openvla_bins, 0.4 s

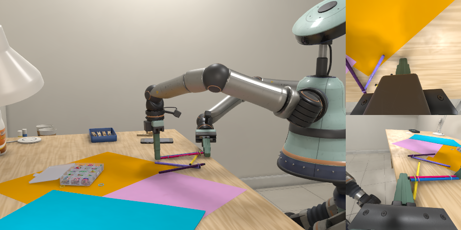R 128 143 1501, -2 50 -86, -100 1 3, 0. L -56 150 1474, 4 98 18, -30 -16 94, 0. Camera 417, 0 -98 -17

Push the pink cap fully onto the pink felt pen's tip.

131 128 128 128 128 128 0 125 126 127 128 128 128 0
